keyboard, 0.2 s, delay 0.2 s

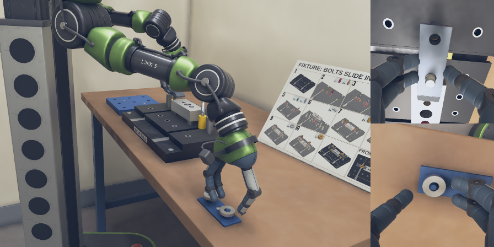R 109 365 588, 0 100 0, -67 0 74, 46, tips 0 -32 145, 12 31 147, -12 31 147. L -26 283 1188, 0 100 -1, 89 0 46, 26, tips 0 21 145, 12 -22 146, -12 -22 146. Base. Camera 413, 2 33 94, 100 -5 0

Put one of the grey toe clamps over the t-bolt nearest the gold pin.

R> x1 L> f5 x15
